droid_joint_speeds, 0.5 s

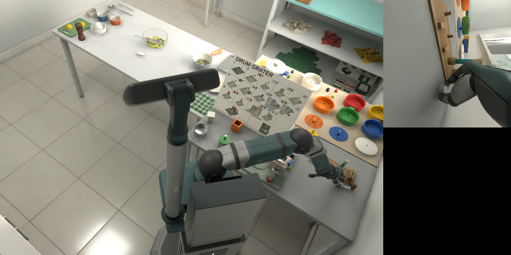R joints 90 69 76 -18 -56, 37 -732 869, -50 -43 -75, 65 -76 0, 9, tips 15 31 124, 15 66 125, 7 44 63. Torso joints 734. Base. Camera -472 267 2150, 60 -19 -78, -21 -98 7

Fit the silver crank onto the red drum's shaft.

[-0.02, 0.06, 0.12, -0.46, -0.33, 1.00, 0.000, 0.000, 0.000, 0.000, 0.000, 0.000, 0.000, 0.000, 0.000, 0.000, 0.000, 0.000, 0.000]
